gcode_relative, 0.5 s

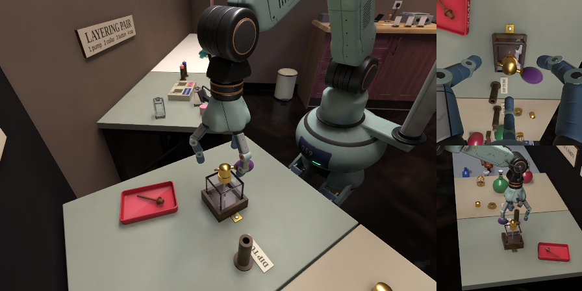R 502 66 160, 0 0 -100, -88 47 0, 92, tips 0 -54 147, 47 27 147, -47 27 147. Base. Camera 717 380 473, -43 -68 -59, -85 53 0

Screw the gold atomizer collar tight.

G91 G1 X-0.4 Y-0.8 Z-50.6 A0.2 B0.4 C2.9 S56.9
M100 (thumb) 0.0 20.3 0.3
M100 (index) -16.2 -9.7 0.0
M100 (middle) 16.0 -10.2 0.3
